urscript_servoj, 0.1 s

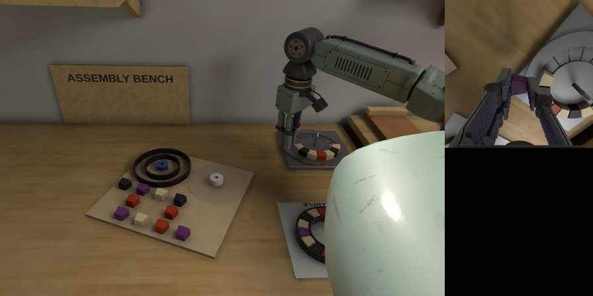R joints 41 110 -86 86 110 -95 9, 773 43 71, -1 1 -100, 61 -79 -1, 21. Torso joints 611. Base. Camera 44 261 543, 82 -5 -57, -4 -100 3
servoj([0.7147, 1.9209, -1.5061, 1.4973, 1.9261, -1.6583, 0.1504])
rq_move(210)
set_torso([0.611])
set_base([0.000, 0.000, 0.0000])

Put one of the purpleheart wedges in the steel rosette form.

servoj([0.6966, 1.9372, -1.5650, 1.3931, 1.9328, -1.6370, 0.4432])
rq_move(220)
